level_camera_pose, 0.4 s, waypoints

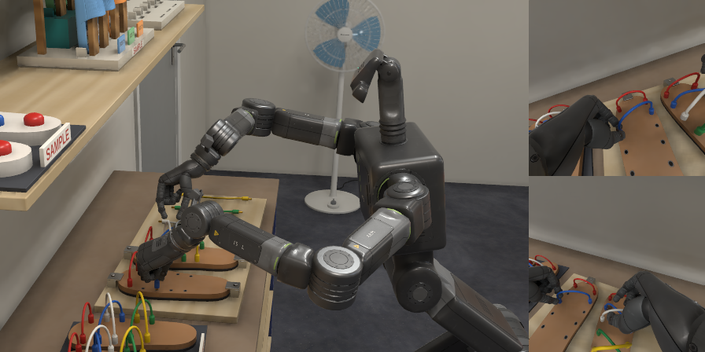R -200 760 1655, -5 88 -47, -99 0 10, 10, tips 15 29 125, 15 64 126, 7 44 74, -10 40 66, -22 39 60. L -215 837 1490, -2 94 34, 100 0 4, 0, tips 15 -39 125, 16 -56 127, 6 -44 74, -10 -40 66, -21 -39 59. Base. Camera 911, 1 37 93, 100 -3 0
R450690664495588453401500510010t500500500i500500500m500500500r500500500l500500500 L446709623498594534600500504000t500500500i500500500m500500500r500500500l500500500 B500500500

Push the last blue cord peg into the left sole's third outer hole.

R450690664496588453401501510010 L446712622499594534600500504000t501490496i502512496m501500497r500500497l500500498
